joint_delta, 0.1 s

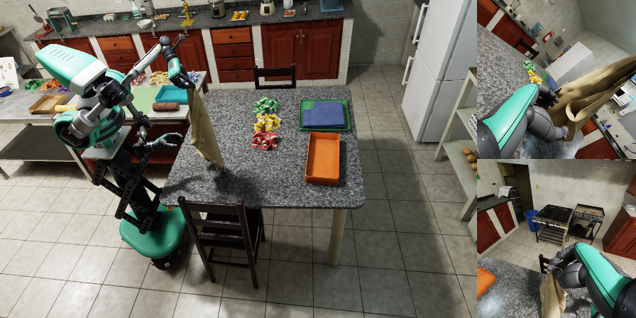R joints 125 -14 -96 38 72 -116 137, 560 14 1402, 53 0 -85, 0 -100 0, 0, tips 15 50 121, 29 53 125, 5 55 126, -13 49 121, -28 51 109. L joints 13 7 -67 106 104 94 -15, 418 -20 1075, 97 -23 -3, -23 -97 -1, 53, tips 15 -13 125, 21 -81 125, 4 -81 125, -12 -81 122, -28 -83 109. Torso joints 375. Base. Camera 1069 -1245 2109, -19 71 -68, 98 14 -13

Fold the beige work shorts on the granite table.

R500496500494499500498500t505525484i490483491m500488494r500500500l500500500 L503475499475487516505499t500500500i500499500m500500500r500499500l500500500 B500500500
